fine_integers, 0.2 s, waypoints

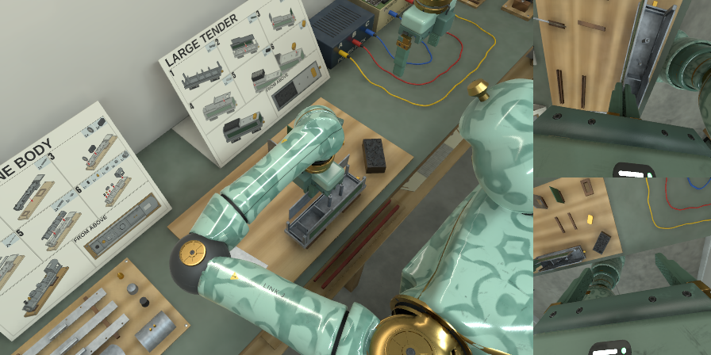R 416 -280 280, 0 0 -100, 0 -100 0, 110. L 414 36 126, 7 -4 -100, -100 -1 -7, 2. Base. Camera 88 438 948, 42 -36 -83, -70 -71 -4
41551,-27971,28012,-31416,-7,24,11000,41362,3632,12565,-22159,21905,-1194,224,0,0,0

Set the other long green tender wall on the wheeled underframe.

41546,-27970,28041,-31417,-8,15,11000,41338,3823,11920,-22123,21882,-1138,0,-1,-3,-1
